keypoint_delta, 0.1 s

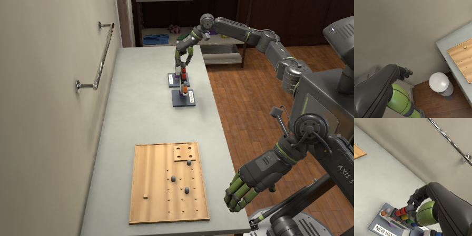R 28 715 1365, -1 100 1, -100 -1 -9, 7, tips 14 37 124, 24 62 126, 5 56 125, -10 43 56, -22 42 51. L 173 613 490, 0 100 0, 96 0 28, 96, tips 15 12 123, 21 -106 124, 4 -106 125, -13 -107 122, -28 -104 102. Base. Camera 949, -1 61 79, 100 1 0

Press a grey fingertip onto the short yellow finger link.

R500504500494499499507499500t503521492i497485494m500494497r500500500l500500500 L500500500 B500500500
